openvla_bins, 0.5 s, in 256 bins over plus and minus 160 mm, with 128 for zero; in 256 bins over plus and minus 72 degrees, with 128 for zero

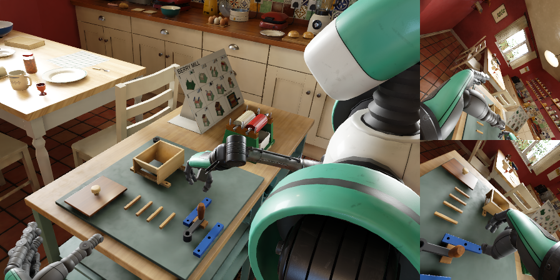R -33 131 972, -5 75 66, -74 -47 48, 33, tips 15 23 124, 24 71 125, 6 71 125, -10 41 66, -22 39 59. L -235 153 521, 23 -56 79, 97 7 -23, 96, tips 15 12 123, 21 -106 124, 4 -106 125, -13 -107 122, -28 -104 102. Base. Camera 738, 5 -85 -52

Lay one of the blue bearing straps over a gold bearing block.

136 140 121 114 116 120 91 127 120 130 129 133 129 128 133 129 128 127 130 128 128 129 128 128 128 128 128 128 255 128 128 128 128 128 128 128 128 128 128 128 128 128 128 128 128 128 128
